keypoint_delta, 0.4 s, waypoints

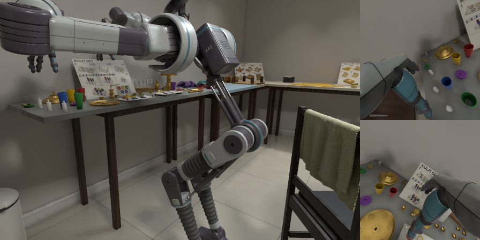R -457 -43 1429, 0 100 0, -79 0 61, 119, tips 21 -14 152, 30 130 154, 6 130 155. L -637 20 1087, 1 100 -1, 89 -1 -45, 119, tips 21 14 152, 30 -130 154, 6 -130 154. Base. Camera 1047, 0 24 97, 100 0 0

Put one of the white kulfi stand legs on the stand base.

R500500500 L493506489502500507498499498 B500500500
